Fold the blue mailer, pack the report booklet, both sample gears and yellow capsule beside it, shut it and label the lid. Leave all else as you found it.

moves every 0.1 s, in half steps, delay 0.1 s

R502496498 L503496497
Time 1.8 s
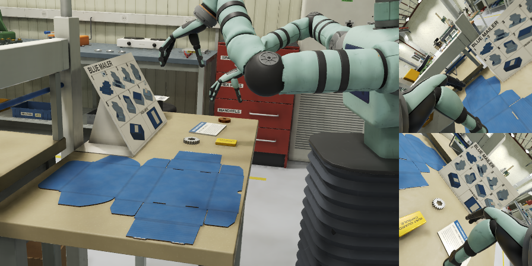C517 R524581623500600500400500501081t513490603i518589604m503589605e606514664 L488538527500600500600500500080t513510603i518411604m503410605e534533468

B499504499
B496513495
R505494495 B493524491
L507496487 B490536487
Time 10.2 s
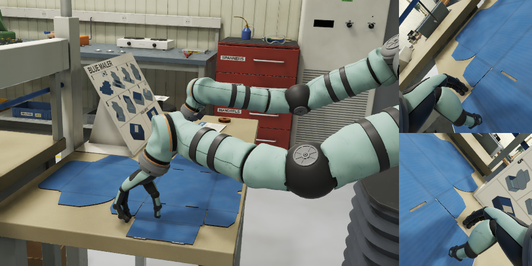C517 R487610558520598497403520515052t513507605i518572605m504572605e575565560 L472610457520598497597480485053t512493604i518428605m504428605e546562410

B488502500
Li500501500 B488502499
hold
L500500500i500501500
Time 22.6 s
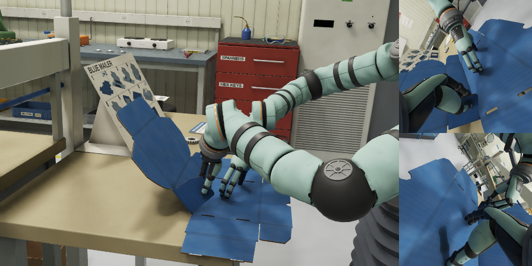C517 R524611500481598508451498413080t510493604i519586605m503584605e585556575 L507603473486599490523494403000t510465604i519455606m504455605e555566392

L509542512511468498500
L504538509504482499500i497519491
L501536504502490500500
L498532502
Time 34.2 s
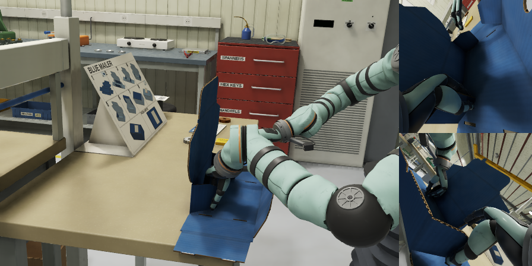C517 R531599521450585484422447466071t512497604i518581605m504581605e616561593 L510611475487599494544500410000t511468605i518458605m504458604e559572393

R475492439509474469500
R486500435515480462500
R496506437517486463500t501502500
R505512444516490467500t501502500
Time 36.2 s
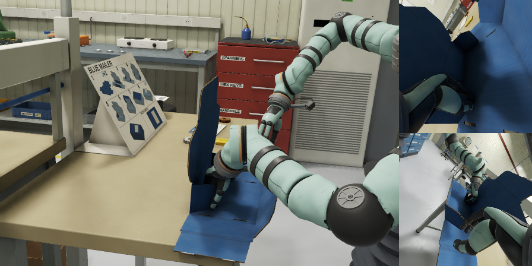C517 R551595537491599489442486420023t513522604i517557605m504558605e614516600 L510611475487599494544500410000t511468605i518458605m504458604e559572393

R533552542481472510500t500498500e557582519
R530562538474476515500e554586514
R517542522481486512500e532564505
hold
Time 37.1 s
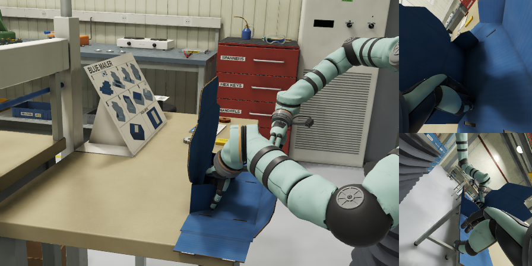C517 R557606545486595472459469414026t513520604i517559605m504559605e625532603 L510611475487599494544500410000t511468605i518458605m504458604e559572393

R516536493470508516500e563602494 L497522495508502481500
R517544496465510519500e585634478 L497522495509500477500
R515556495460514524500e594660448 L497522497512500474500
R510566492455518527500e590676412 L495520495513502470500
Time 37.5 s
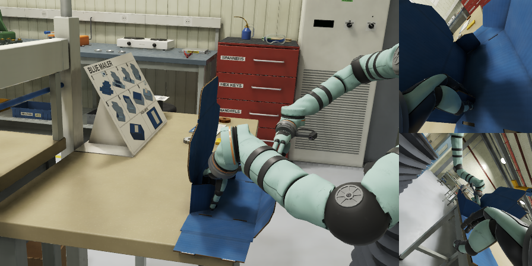C517 R559613543474585454459447426027t513520604i517559605m504559605e641559598 L510611475500600500544500410000t510467604i518457605m504457604e558570393

R498568489459520526500e559658394 L495520495515502469500
R483562484468518522500e522624394 L495518495515500469500
R469544474480514516500e494588410 L497518497511498480500
R460528468488512509500e479560430 L498518498504498491500
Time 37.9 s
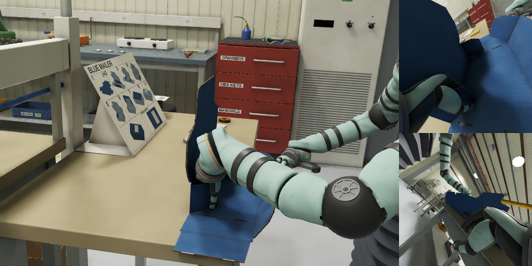C517 R557626540454563438463422449027t513520604i517559605m504559605e647587576 L509611475520597510543500410000t511467604i518457605m504457604e557569394

R454514469493510503500e475540449
R455500471498506500500e476526462
R471474481e493514478
R487450493502498500500e508504492
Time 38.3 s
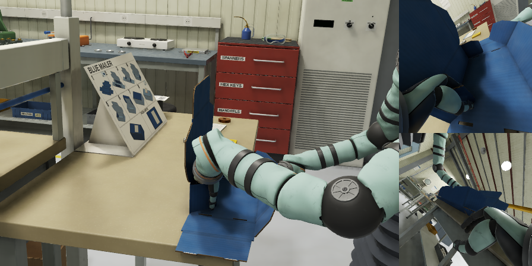C517 R548628534449559437462419455027t513520604i517559605m504559605e643593568 L509611475521597511543501410000t511467604i518457605m504457603e557569394

R494440499502490500500e502500500
R492436498500482500500m500501501e486496509
R485436493500474500500e462486522
R478436487502468500500t500497500i500503500m500505501e445480526
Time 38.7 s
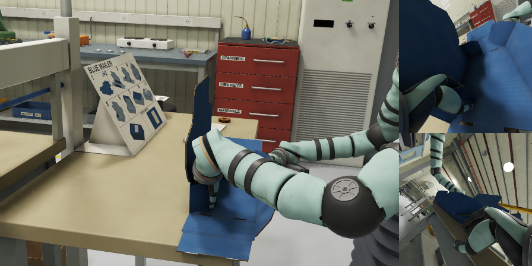C517 R547615533455559433467419451026t513520604i517559605m504558605e640592570 L509611475521597511544501410000t511467604i518457605m504457603e557570394

R477438484505472503500t500494500i500506500m500509500
R477438483509482504500t500498500i500502500m500506500
R477432491511488505500t500494500i500506500m500511499
R479430501510490502500t500498500i500502500m499508500
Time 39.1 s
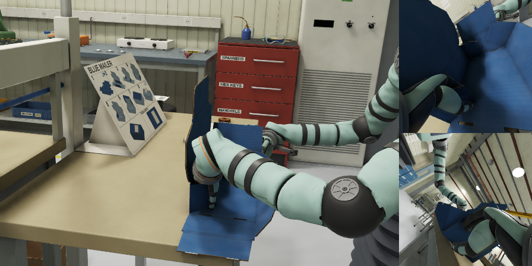C517 R542602530466562429478422442034t513516604i518563605m504563605e630587576 L509611475521597511544501410000t511467604i518457605m504457603e557569394

R474434496510492502500t500492500i500507500m499513499
R467440482509494504500t500489500i500510500m500516499
R459466466511500507500m500515499
R453494454514504509500i500507500m500511499
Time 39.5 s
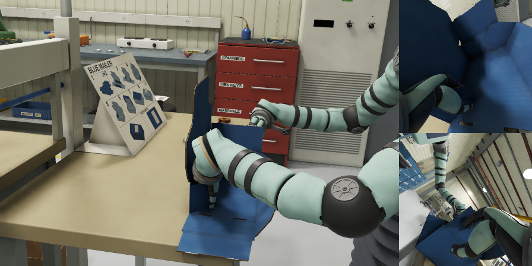C517 R536589528468567433484426435054t513507604i518571605m503577604e621582579 L509611475521597511544501410000t511467604i518457605m504457603e557569394

R456512451518510512500m500505500
R461522454522514513500m500496501
R466526461526514512500m500492501
R472526471527514508500m500492501
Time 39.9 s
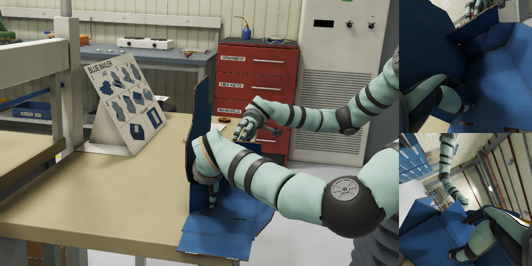C517 R526592519457572446485435426064t513503604i517576605m503582604e616584574 L509611475521597511544501410000t511467604i518457605m504457603e557569394

R483516484517508506500
R493508494
R498504498502502498500i501497501
Ri501496501
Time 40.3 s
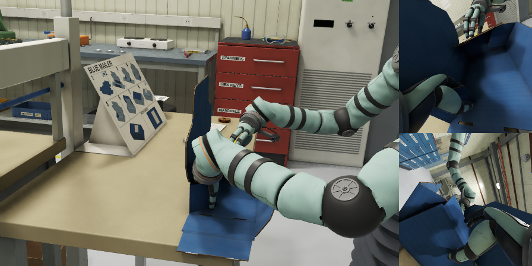C517 R523595517452575455484441421062t513503604i517579605m503576605e615584574 L509611475521597511544501410000t511467604i518457605m504457603e557569394

hold
Ri501495501
L503516497499500496500t503481493i498511495m500504499
Ri501494500 L505510497488498508500t501493497i499504498m500502499
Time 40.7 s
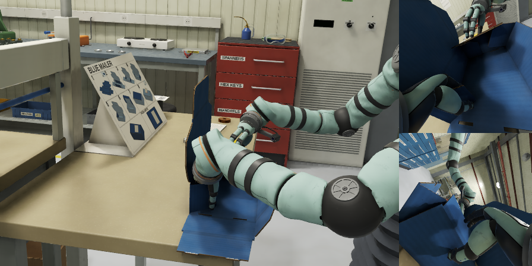C517 R523594517452575455483441421062t513503604i518578605m503576605e615584574 L509611475521597511544501410000t511467604i518457605m504457603e557569394

R498506498i501494500 L508502500475498521500t500501500i501500500m500499500
Ri500493500 L510494500469496528500t500501500i501499500
L512484501471498530500
Ri500492501 L513460489479508530500t501500500i500499500m500499500
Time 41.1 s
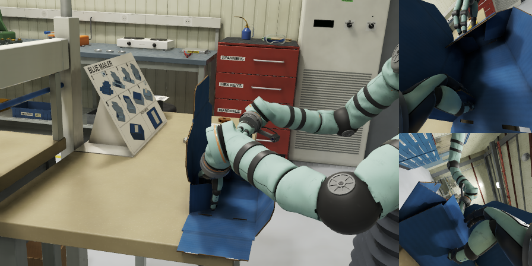C517 R523595517452575455483441421061t513503604i518578605m503576605e615584574 L510610474504600493546492412001t511469605i519456605m504455604e555566394

Ri500492501 L514436473489518528500t501500500i500498500m500499500
Ri500492501 L524422465497506524500t501507499i500491500m500492500
Ri500492501 L532418466502486519500t501502499i500496500m500496500
Ri500492501 L545436482506468510500t501507499i500492500m499491500e505492477
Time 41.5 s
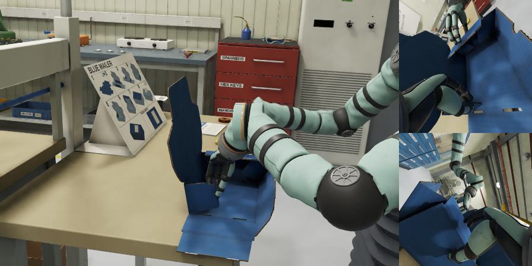C517 R523595516452575455483442421061t513503604i518576605m503576605e615584574 L513596469484598486544495410008t512472604i519451605m504451604e555561384

L555458500506456499500t501502500i499497500m499496501e501506504
L563480519506450493500t501507501i499492500m499492501
Ri500492500 L569498530507448487500t500502500i499496500m500497500
L570506534507448485500t500507500i500492500m500492500
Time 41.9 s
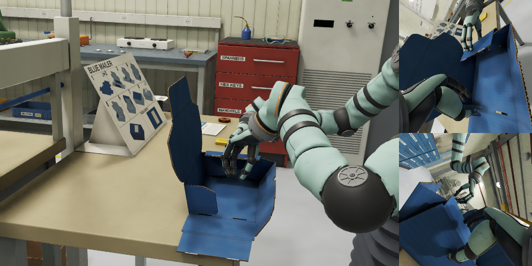C517 R523595516452575455483442421061t513503604i518576606m503576605e615584574 L526589470488598487571499430020t513477604i518445605m503444605e555563388

L570510534506448485500t500511500i500489500m500489500
L561528528503456486500t500516500i500484500m500484500
Ri501492500 L548550521501468486500t500502500i500499500m500497500
L530564511499482487500t500502500i500499500m500499500
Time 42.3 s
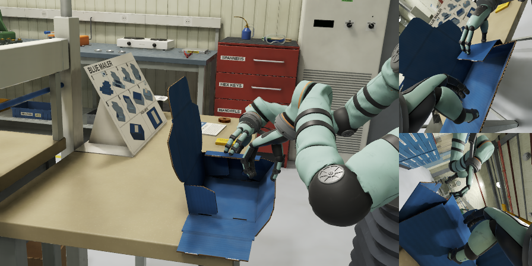C517 R523595516452575455483442421060t513503604i517576606m503576605e615584574 L540594476503599489591493458045t512489605i518432605m503431605e555569400

L514568503498494489500t500501500i500499500m500499500
L504556499498498491500t500508500i500491500m500493500
L498540500497500493500t500501500i500499500m500500501
L493522503499500494500m500502500
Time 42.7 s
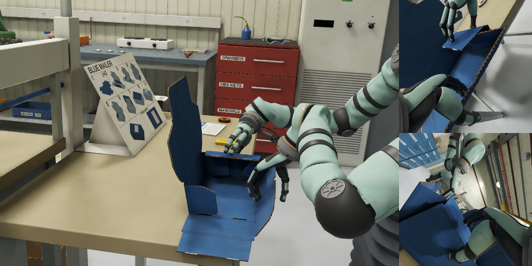C517 R523595516452575455483442421060t513503604i518575605m503576605e615584574 L543608477511599488592485464051t512492605i518429606m503428605e559574401

L489506504499500494500i500502500m500502500
L488502506498500491500t500494500i500498500m500506500
L487502505496500491500t500493500m500507500
L485504505496500491500t500496500m500512500
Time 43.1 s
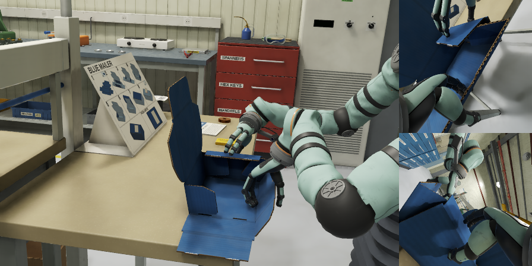C517 R523595516452575455483442421060t513503604i518575605m503576605e615584574 L541610478517598486591479464042t513488605i517435605m503433605e558573402

R500504502504498501500 L484504507496500491500i500502501m500501500
R492510500522496501500 L484504507496500491500t501488498i500508499m500501499
R484518498541496499500i501496500 L485504505496500491500t502482496i500510498m500500498
R487516501535498500500 L496502501502500502500t501486498i501505499m500501499
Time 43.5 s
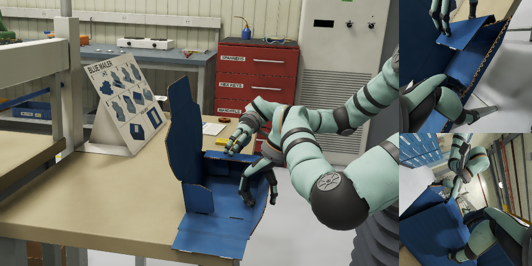C517 R522596517452579463484451414059t513503604i517573605m503576605e611580576 L538610480523596484590473465031t512483604i517441605m503438605e556571405

Ri502494500 L507496495505500515500t501499500i501498500m500498500
R498512500507500497500 L514484491508500520500t499516502i501488501m500491501
Ri501492501 L514472491510500521500t499511502i500496501m500498501
Ri501491501 L510452494508500520500t499512502i500492501m500495501
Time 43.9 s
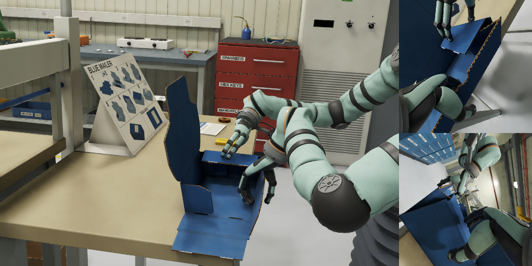C517 R521596517452582470485459410061t513503604i518577604m503576605e610579577 L539608479512599488592485464034t513482604i518436605m503435605e558573401

L503430495508500518500t500509500i500493500m500494500
Ri501490501 L485430484522492511500i500494500
L466444470539482501500
L456466459549476493500t500502500
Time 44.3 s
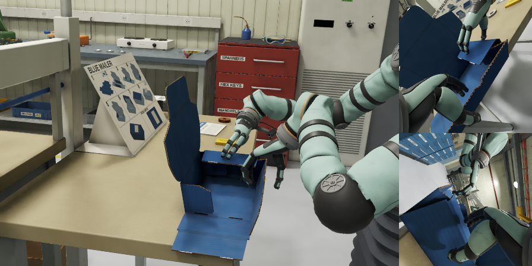C517 R521596517452582470485459410061t513503604i517577605m503576605e610579577 L537595477501600502595500467051t512492604i518429605m503429605e558570394

Ri501489501 L451488456554474488500
L447496455557474484500
Ri502489501 L447498455557474484500
R498512500 L448500457556472486500
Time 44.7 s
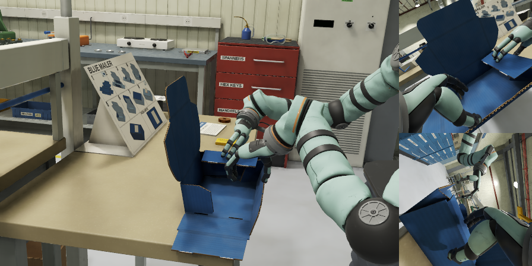C517 R521596517452582470485459410061t513503604i517576605m503576605e610579577 L527591469507590543599499486052t512493604i518428605m503428605e569574377

L452502460554472488500
Ri502489501 L469500472537482492500
L488500489
hold
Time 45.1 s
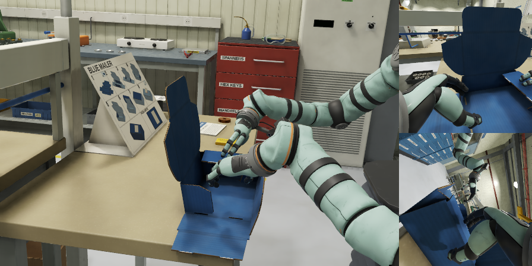C517 R521596517452582470485459410060t513503604i518575605m503576605e610579577 L519591463505572569600493501052t512493604i518428605m503428605e577577371

hold
hold
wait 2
L502500498
hold
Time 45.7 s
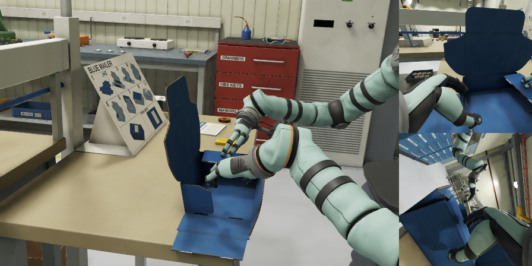C517 R521596517452582470485459410060t513503604i518576606m503576605e610579577 L518591464504572570600493501052t512493604i518428605m503428605e577578371

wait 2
Lt500501500i500498500
Lt500509500i500489498m500494500
Lt499523496i500475493m500482496
Ri501489500 Lt499531490i500467487m500470491
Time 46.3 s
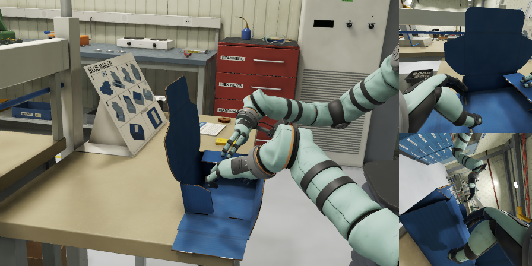C517 R521596517452582470485459410060t513503604i518576606m503576605e610579577 L519591463504572570600493501061t512497605i518423605m503425605e577578371

Lt500529485i500472486m500470488
Lt499518488
Lt501508493m500488493
Lt501503496
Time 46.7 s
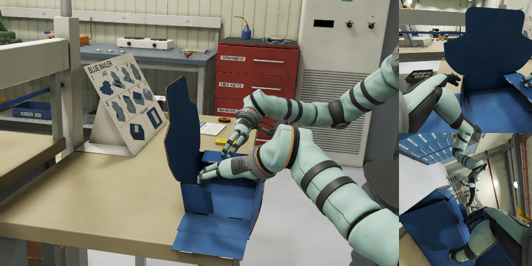C517 R521596517452582470485459410060t513503604i518575605m503576605e610579577 L519591463504572570600493501080t511529591i518391591m503394594e577578371

hold
R495514503 L497504503m500499499
R487514505 L493514511500498498500
R484514507 L496518516500502498500
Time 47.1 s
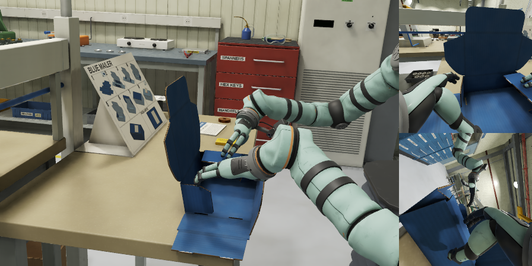C517 R520596517452582470486459410061t513503604i518576605m503576605e609578576 L518592464504572569600493501080t513531589i518390590m503389591e577579373

L504512517502512500500
L509508514502514498500
R498512502i500487501 L510510509500508490500
L510514502499502487500
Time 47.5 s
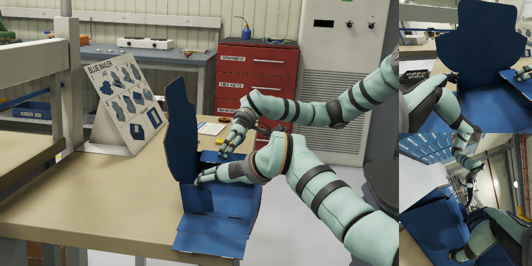C517 R519596518452582470485459410061t513503604i518577605m503576605e608578576 L520595467511571570599491494080t513531589i518390590m503389591e576578373

L511516498
L511520496500500502500t500497504i497504504m500502502
Ri500486500 L513522497500500508500t500496504i495507505m500502501
L509520496500500508500t500492506i494511508m500504502
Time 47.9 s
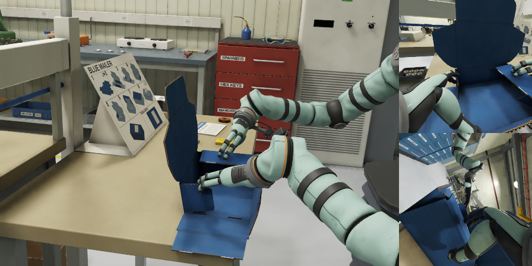C517 R519596518452582470486459410061t513503604i518577606m503576605e608578576 L522598467511571570599491494080t513530590i524387587m502388591e580580373

L500508498502498502500t500486509i495512507m501508504
L494502499t499481510i495513507m501510504
Ri500486500 L490500498500498500500t498482509i496511505m502509504
L488500497t498485507
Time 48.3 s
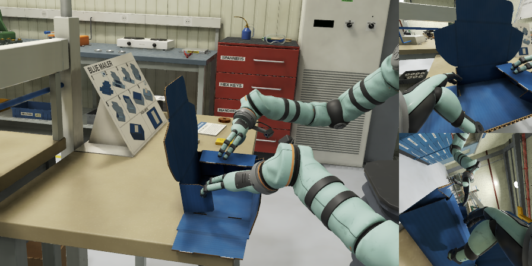C517 R519597517452583470485459410060t513503604i518575605m503576605e608578576 L522599466508571570600494494080t517523596i521401596m502393592e581581372

Ri499487500 L488500499500498500500t496492504i497501501
R499506504502502498500 L492500500t495500500i498497499m502501502
Ri499490499 L494500499500498502500t495505498i498492497m502499501
Lt496505498i498496499m502501503
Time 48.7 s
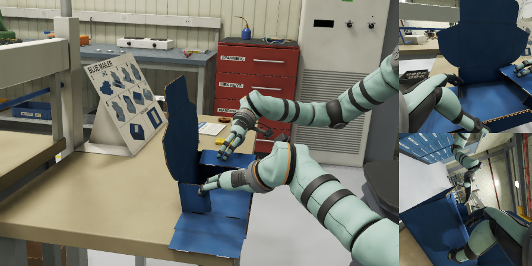C517 R518597517452583471485460410059t513503604i517572606m503576605e608578576 L520599466507571570600494496080t516515600i520404598m502396594e580581372

Ri500492500 Lt498502499i498498500m501504503
Ri501493500 Lt499498501i498501501m501505503
Ri501494500 Lt500495502i498503502m501507504
Ri501495500 Lt500494502
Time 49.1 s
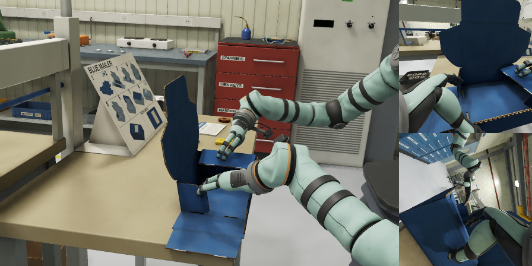C517 R518597517452583471485460410058t513503604i517572605m503576605e608578576 L520599466506571570600495496080t513518599i520402598m502395595e580581373

Lt500494502i498503501m501507503
Ri501496500 Lt500495502i498503501
Ri502496501 Lt500495502i498503501m501507503
Ri502497501 Lt500495502i498503501
